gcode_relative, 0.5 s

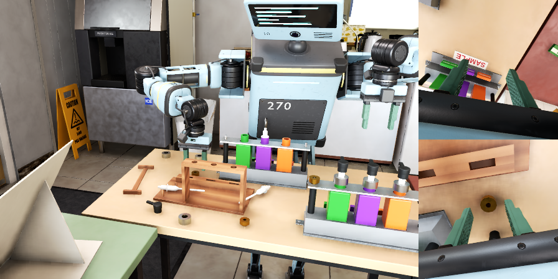R 381 -357 41, 0 0 -100, -14 -99 0, 52. L 500 200 251, 0 0 -100, 2 100 0, 62. Base. Camera 1571 -187 576, -94 -9 -34, -10 99 0

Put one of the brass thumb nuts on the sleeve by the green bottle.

T1 G91 G1 X0.4 Y-0.1 Z-23.4
